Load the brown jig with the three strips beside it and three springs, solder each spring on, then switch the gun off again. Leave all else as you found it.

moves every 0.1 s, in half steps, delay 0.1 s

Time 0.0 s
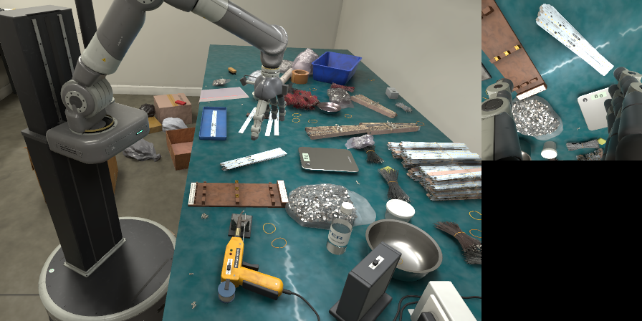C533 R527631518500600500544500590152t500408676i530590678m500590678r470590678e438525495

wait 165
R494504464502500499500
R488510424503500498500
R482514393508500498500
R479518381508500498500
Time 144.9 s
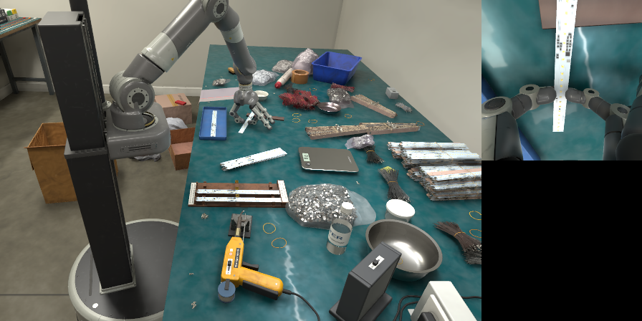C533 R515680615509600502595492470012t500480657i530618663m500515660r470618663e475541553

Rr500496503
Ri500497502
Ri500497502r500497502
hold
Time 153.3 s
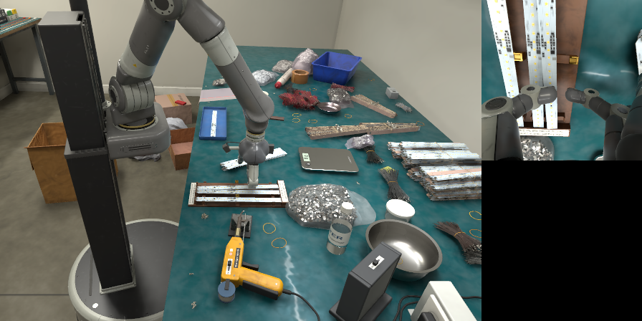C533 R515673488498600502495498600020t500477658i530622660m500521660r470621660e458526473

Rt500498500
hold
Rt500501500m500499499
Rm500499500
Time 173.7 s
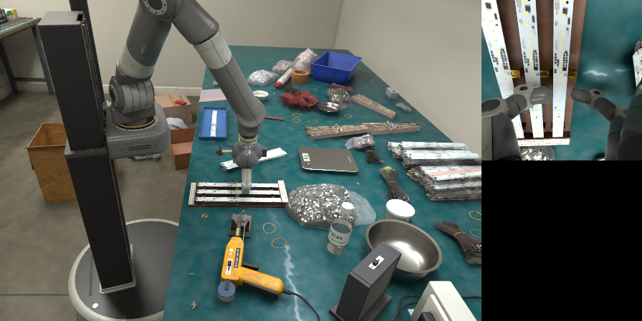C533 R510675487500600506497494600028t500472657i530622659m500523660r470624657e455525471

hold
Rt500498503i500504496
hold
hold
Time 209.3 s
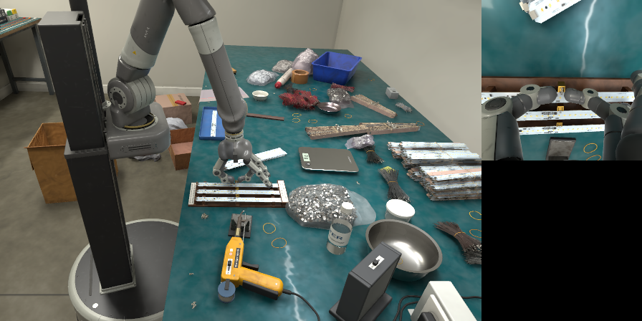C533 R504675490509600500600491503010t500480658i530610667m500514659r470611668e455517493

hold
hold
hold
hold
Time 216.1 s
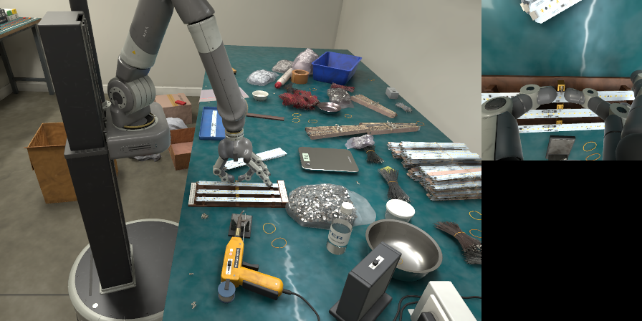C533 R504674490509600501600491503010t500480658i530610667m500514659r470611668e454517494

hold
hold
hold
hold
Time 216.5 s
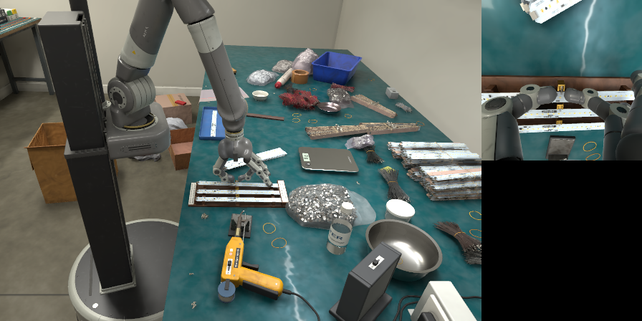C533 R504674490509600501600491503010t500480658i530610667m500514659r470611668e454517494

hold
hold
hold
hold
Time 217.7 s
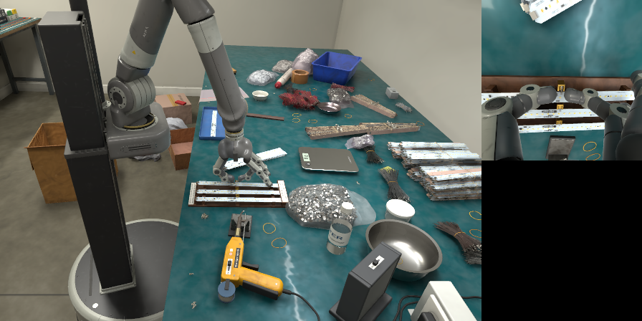C533 R504674490509600501600491503010t500480658i530610667m500514659r470611668e454517494

hold
hold
hold
hold
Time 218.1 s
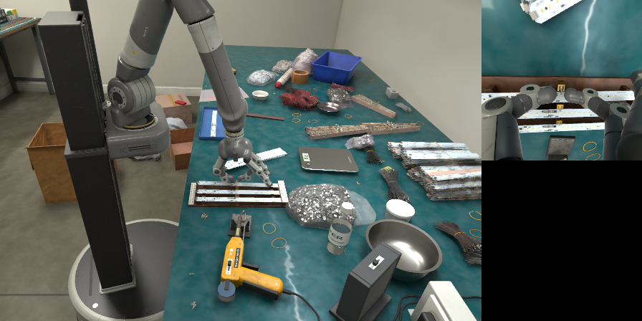C533 R504674490509600501600491503010t500480658i530610667m500514659r470611668e454517494

hold
hold
hold
hold
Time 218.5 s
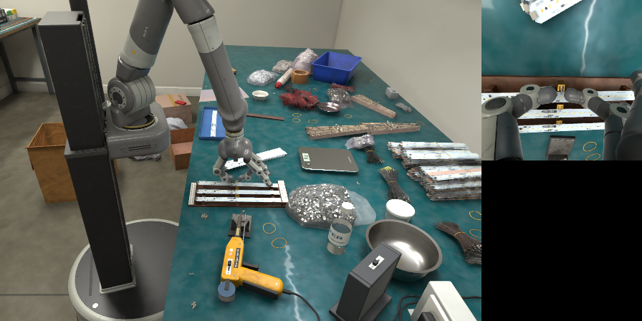C533 R504674490509600501600491503010t500480658i530610667m500514659r470611668e454517494

hold
hold
hold
hold
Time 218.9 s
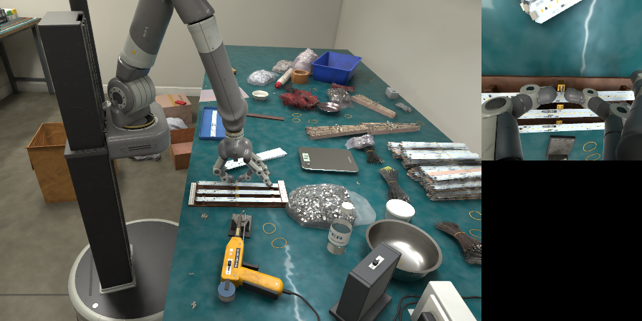C533 R504674490509600501600491503010t500480658i530610667m500514659r470611668e454517494

hold
hold
hold
hold
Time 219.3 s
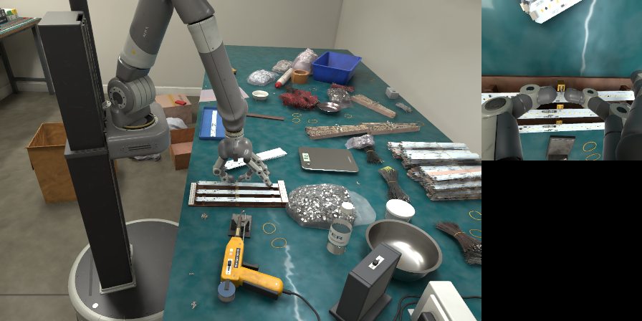C533 R504674490509600501600491503010t500480658i530610667m500514659r470611668e454517494

hold
hold
hold
hold
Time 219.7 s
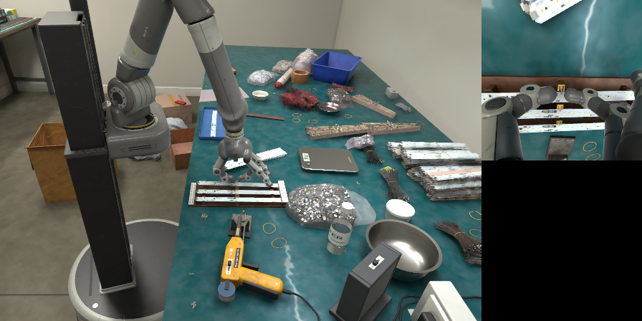C533 R504674490509600501600491503010t500480658i530610667m500514659r470611668e454517494

hold
hold
hold
hold
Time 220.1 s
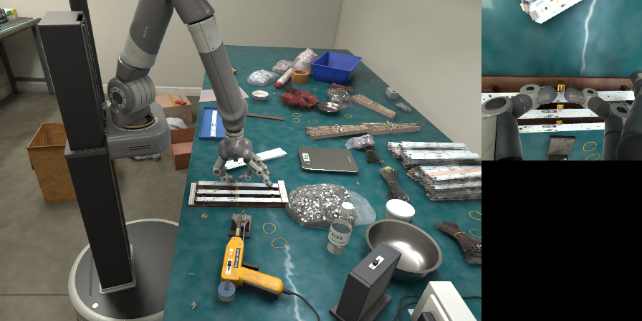C533 R504674490509600501600491503010t500480658i530610667m500514659r470611668e454517494

hold
hold
hold
hold
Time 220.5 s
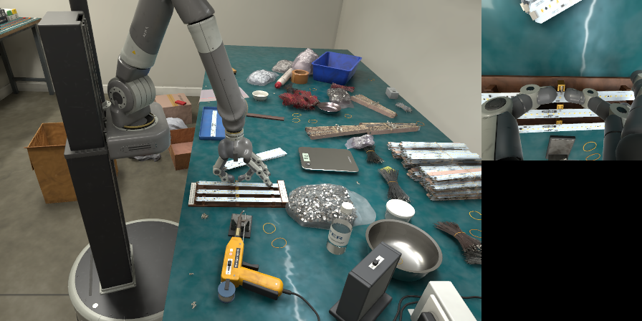C533 R504674490509600501600491503010t500480658i530610667m500514659r470611668e454517494

hold
hold
hold
hold
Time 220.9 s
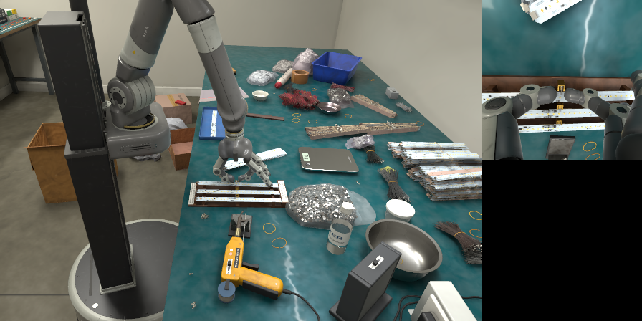C533 R504674490509600501600491503010t500480658i530610667m500514659r470611668e454517494

hold
hold
hold
hold
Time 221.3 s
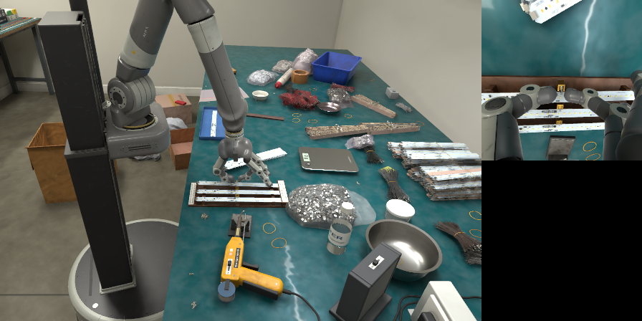C533 R504674490509600501600491503010t500480658i530610667m500514659r470611668e454517494

hold
hold
hold
hold
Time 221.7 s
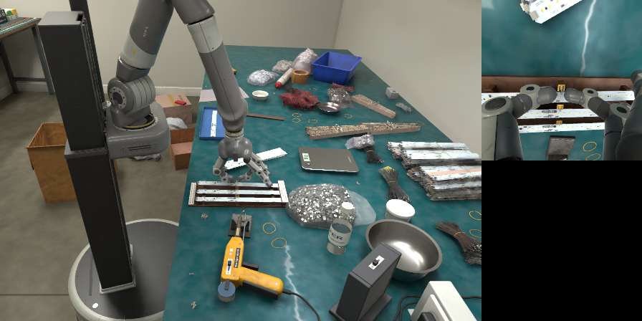C533 R504674490509600501600491503010t500480658i530610667m500514659r470611668e454517494

hold
hold
hold
hold
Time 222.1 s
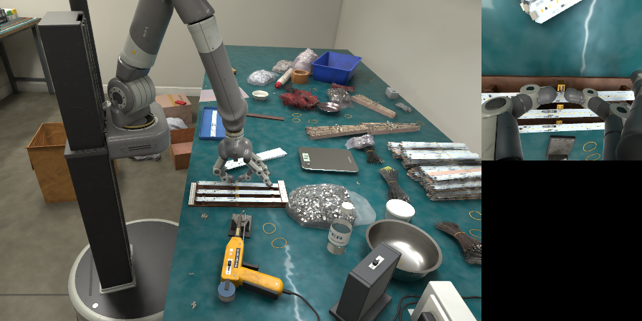C533 R504674490509600501600491503010t500480658i530610667m500514659r470611668e454517494

hold
hold
hold
hold
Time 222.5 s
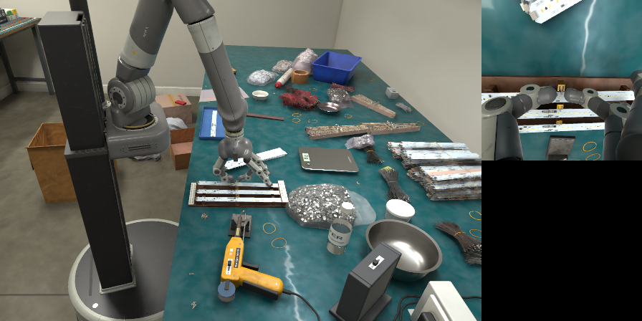C533 R504674490509600501600491503010t500480658i530610667m500514659r470611668e454517494

hold
hold
hold
R502502499
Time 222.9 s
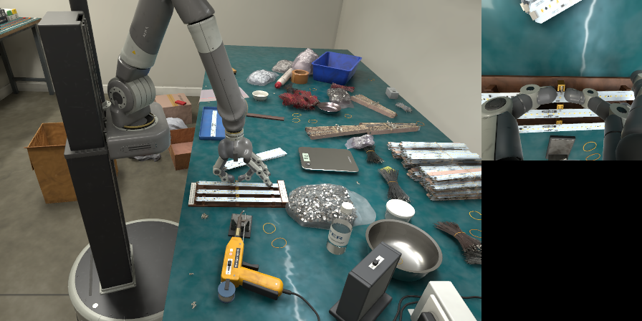C533 R504674490509600501600491503010t500480658i530610667m500514659r470611668e454517494

R502504499
R503504501
R501504502
hold
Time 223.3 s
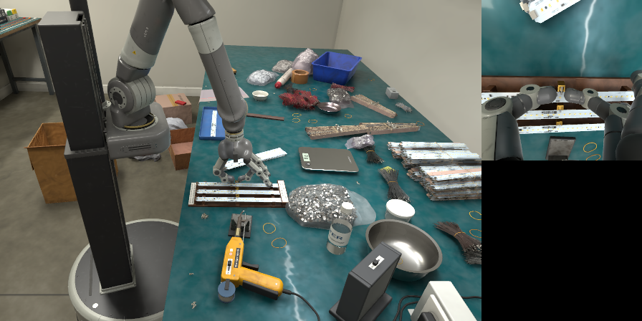C533 R504675490509600501600491503010t500480658i530610667m500514659r470611668e455517493

R502502499
hold
hold
hold
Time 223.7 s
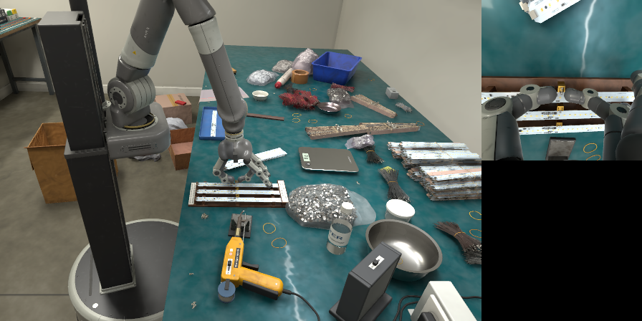C533 R504675490509600500600491503010t500480658i530610667m500514659r470611668e455517493

hold
hold
Ri500502499m500501500r500502498
Rt500500499i500508495m500503501r500508494
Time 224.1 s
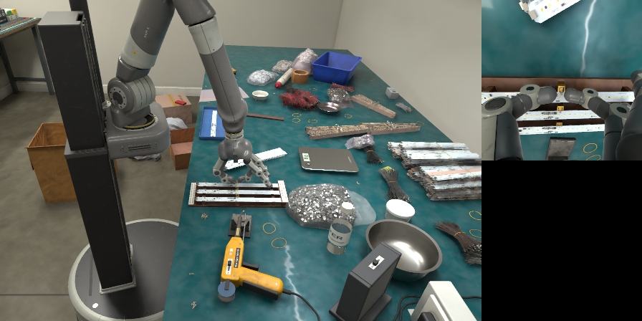C533 R504675490509600500600491503010t500480658i530610667m500514659r470611668e455517493

Rt500499500i500513491m500505501r500513490
Rt500498500i500511491m500505501r500512491
hold
hold
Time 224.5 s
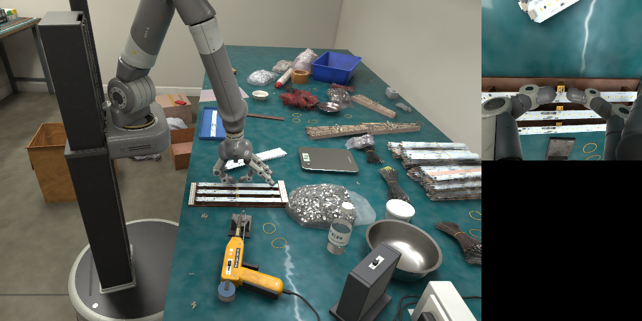C533 R504675490509600500600491503016t500479658i530623659m500518660r470623658e455517493

hold
hold
Rt500499501
hold
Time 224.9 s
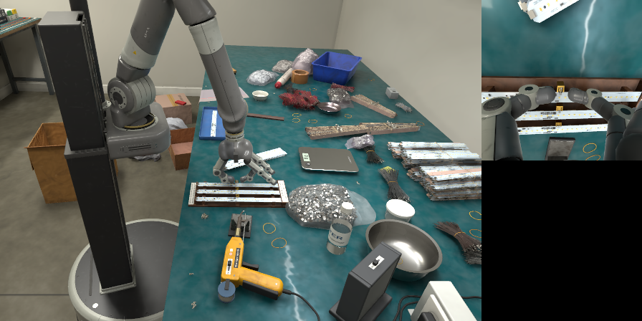C533 R504675490509600500600491503017t500479657i530625657m500519660r470625657e455517493

hold
hold
hold
hold
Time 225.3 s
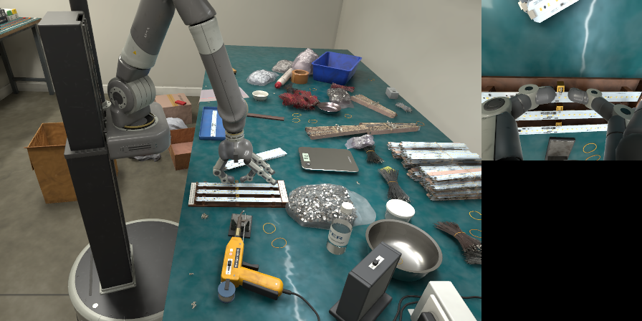C533 R504675490509600500600491503018t500478658i530625657m500519660r470625657e455517493

hold
hold
hold
hold
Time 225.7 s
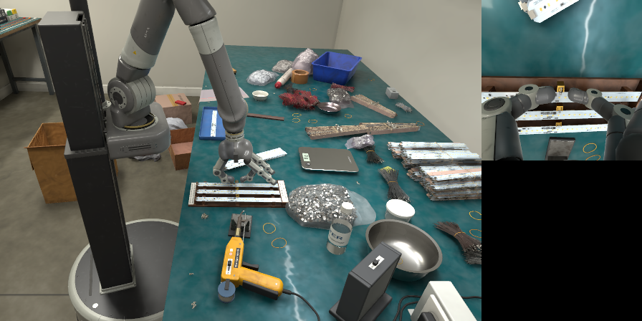C533 R504675490509600500600491503018t500478658i530625657m500519660r470625657e455517493

hold
hold
hold
Rt500499501
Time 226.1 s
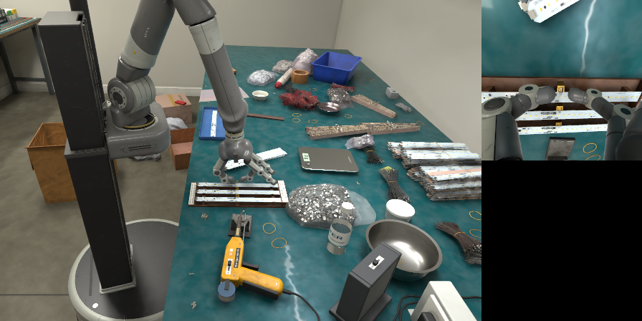C533 R504675490509600500600491503018t500478658i530625657m500519660r470625657e455517493

hold
hold
hold
hold
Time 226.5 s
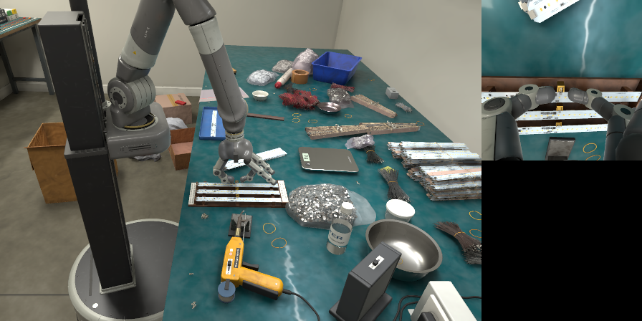C533 R504675490509600500600491503018t500479658i530625657m500519660r470625657e455517493

hold
hold
hold
hold
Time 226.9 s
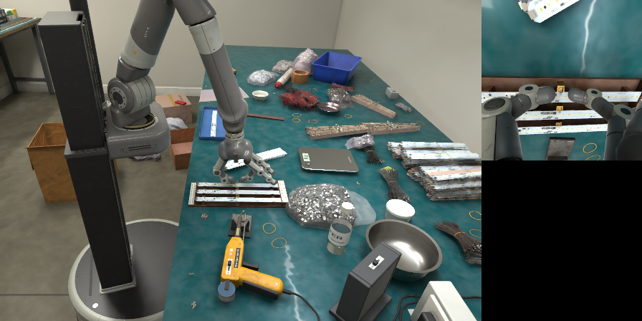C533 R504675490509600500600491503018t500479658i530625657m500519660r470625657e455517493

hold
hold
hold
hold
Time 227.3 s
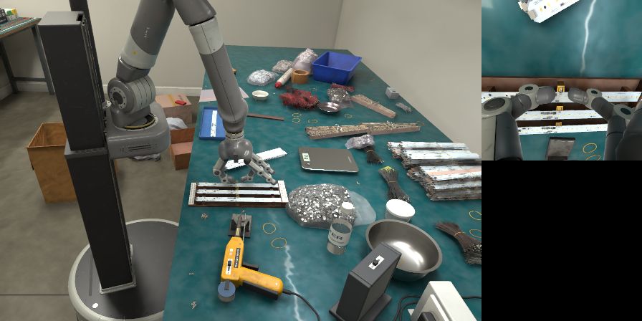C533 R504675490509600500600491503018t500479658i530625657m500519660r470625657e455517493

hold
hold
hold
hold
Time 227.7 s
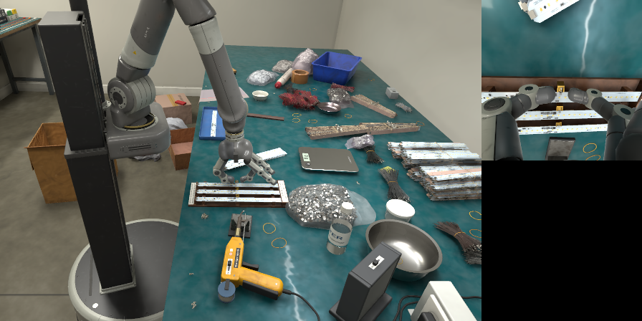C533 R504675490509600500600491503018t500479658i530625657m500519660r470625657e455517493

hold
hold
hold
hold
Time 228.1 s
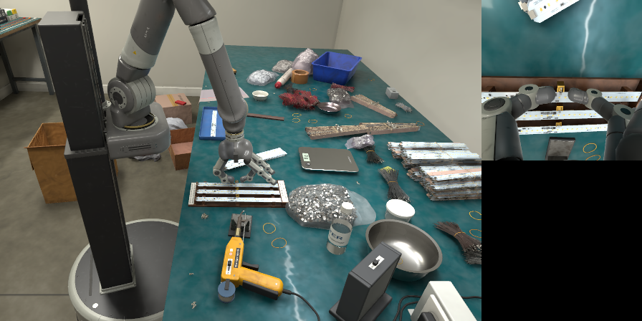C533 R504675490509600500600491503018t500479658i530625657m500519660r470625657e455517493

hold
hold
hold
Rt500499501
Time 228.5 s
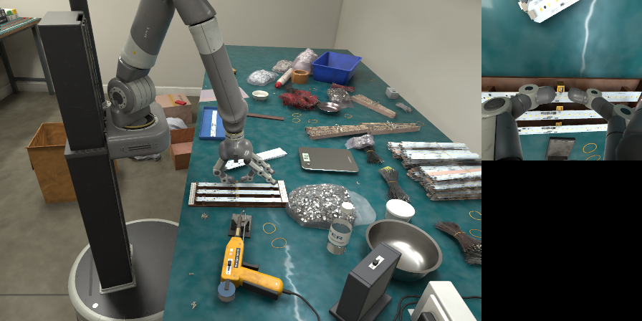C533 R504675490509600500600491503018t500479658i530625657m500519660r470625657e455517493

hold
hold
hold
hold
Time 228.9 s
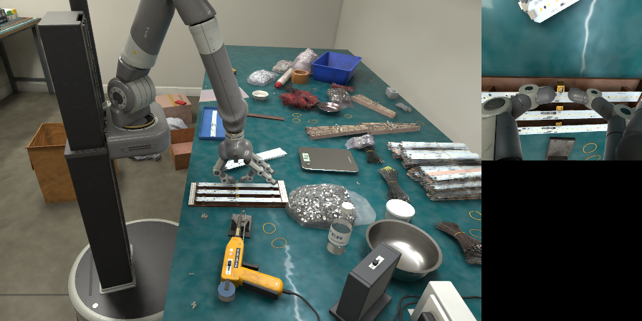C533 R504675490509600500600491503018t500479658i530625657m500519660r470625657e455517493

Rt500499502
hold
hold
hold
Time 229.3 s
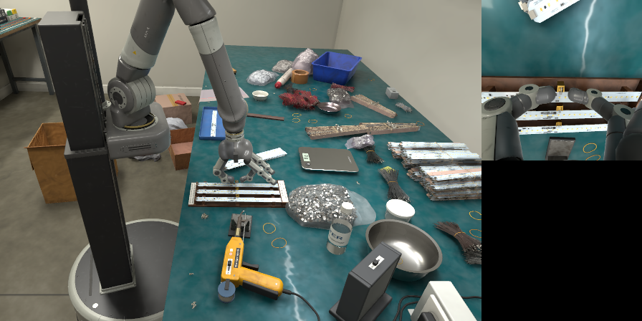C533 R504675490509600500600491503017t500479658i530625657m500519660r470625657e455517493

R500500500
R500496500t500498501
R500494500
R500492500t500500499
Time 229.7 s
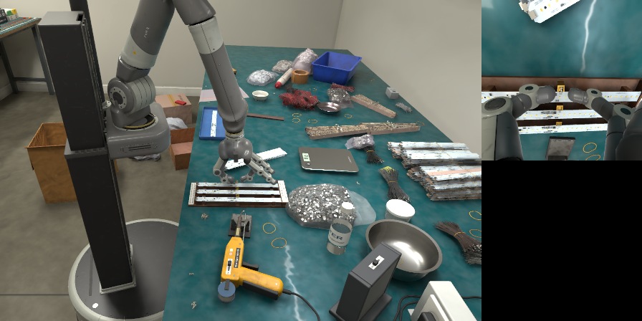C533 R504674490509600501600491503018t500478659i530625657m500519660r470625657e454517494

hold
hold
hold
hold
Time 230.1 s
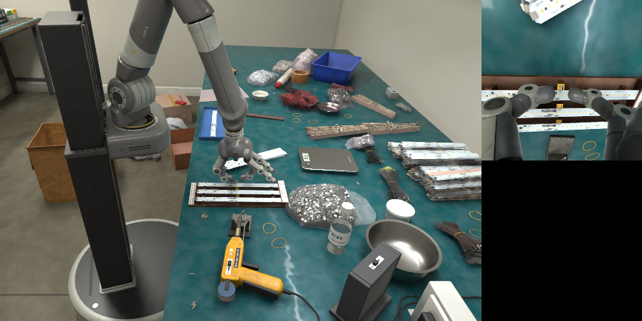C533 R504673490509600501600491503018t500478658i530625657m500519660r470625657e453517494

Rt500502499m500499500
Rt500505499m500495500
Rt500505500
Rt500504500m500495500
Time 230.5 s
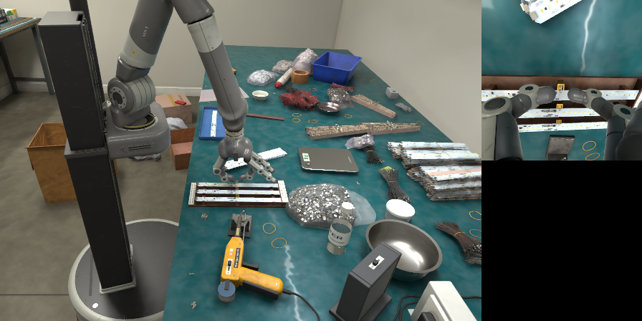C533 R504674490509600501600491503013t500481658i530625657m500517660r470625657e453517494

Rt500499500i500500501m500499500
Rt500501499i500495504m500498499r500497503
Rt500499500i500499500m500500501r500499500
Rt500501499i500499501m500497499r500499501
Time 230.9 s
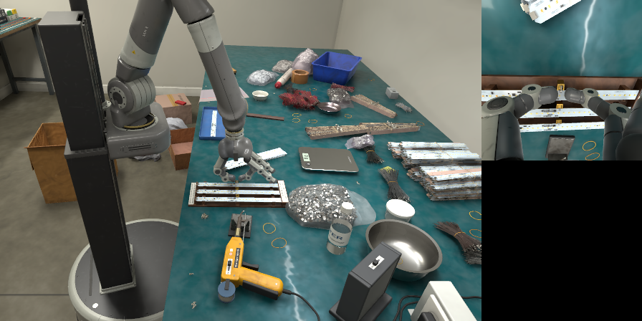C533 R504674490509600501600491503009t500482658i530624657m500514660r470624657e453517494

Ri500501499r500496503
Rt500500501i500505495m500499500r500502499
Rt500502500i500502498m500498500r500498501
Rt500502501i500504497m500502501r500503497
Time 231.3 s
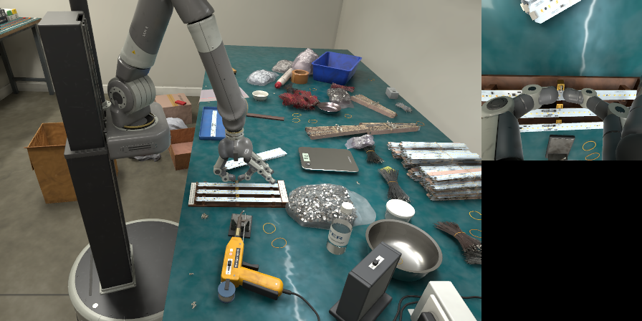C533 R504673490509600501600491503006t500483658i530622659m500512659r470622659e453517494

hold
Ri500501499r500503498
Rm500501500
Ri500502498
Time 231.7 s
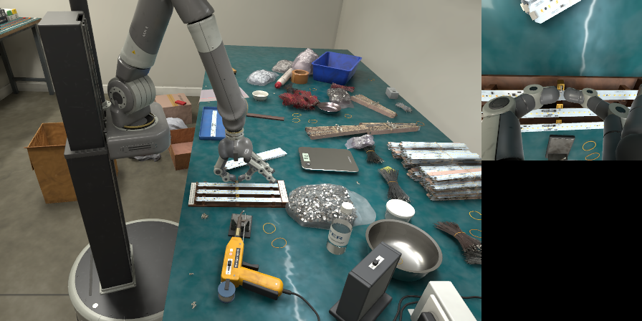C533 R504673490509600501600491503006t500484658i530623659m500513660r470625656e453517494

hold
hold
hold
hold
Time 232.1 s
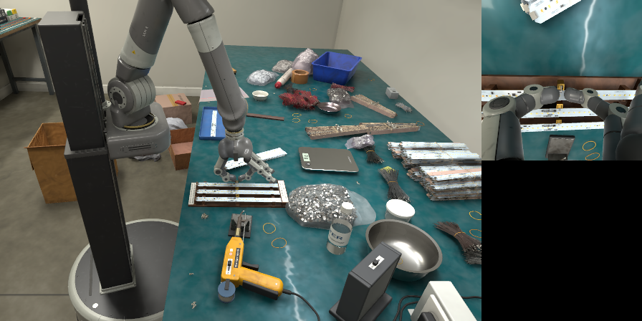C533 R504673490509600501600491503006t500485658i530623659m500514660r470625657e453517494

hold
hold
hold
hold
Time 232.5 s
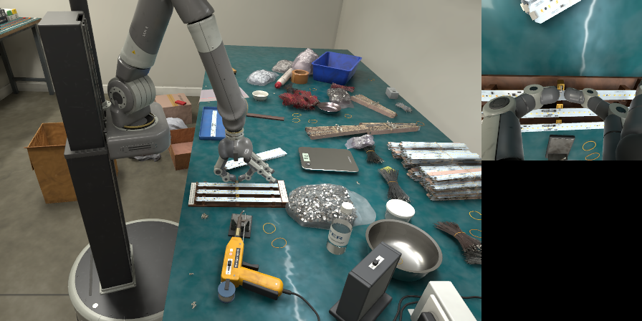C533 R504673490509600501600491503006t500485658i530623659m500514660r470625657e453517494

hold
hold
hold
hold
